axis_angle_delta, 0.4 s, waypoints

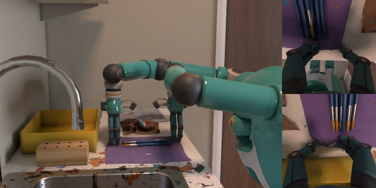R 603 -75 20, 0 0 -100, 2 100 0, 54, tips 0 -36 146, 12 35 147, -12 35 147. L 376 -79 20, 0 0 -100, -4 -100 0, 54, tips 0 36 146, 12 -35 147, -12 -35 147. Base. Camera 637 1159 412, -11 -98 -18, -99 11 -1

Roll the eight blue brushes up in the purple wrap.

right position: 0.0 0.0 -0.5; gripper: 5.3; thumb: 0.0 0.0 0.0; index: 0.0 0.0 0.0; middle: 0.0 0.0 0.0
left position: 0.0 0.0 -0.6; gripper: 5.5; thumb: 0.0 0.0 0.0; index: 0.0 0.0 0.0; middle: 0.0 0.0 0.0
base: 0.0 0.0 0.0
